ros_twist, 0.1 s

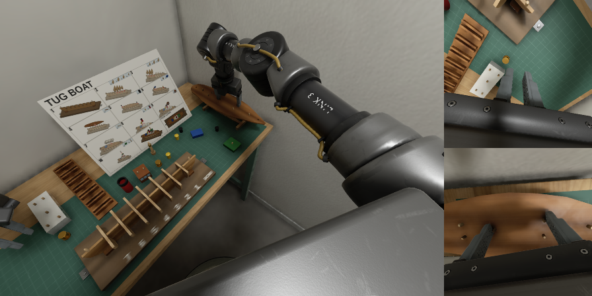R 734 -272 89, 16 -19 -97, -76 -65 0, 91. L 356 358 162, 0 0 -100, -86 51 0, 18. Base. Camera 121 -25 599, 58 -20 -79, -33 -94 0

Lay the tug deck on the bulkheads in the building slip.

right_twist: {linear: {x: -0.106, y: 0.050, z: 0.208}, angular: {x: -0.08, y: 0.01, z: -0.07}}
right_gripper: {position: 0.080}
left_twist: {linear: {x: 0.000, y: 0.000, z: 0.000}, angular: {x: 0.00, y: 0.00, z: 0.00}}
left_gripper: {position: 0.018}
cmd_vel: {linear: {x: 0.000, y: 0.000}, angular: {z: 0.00}}
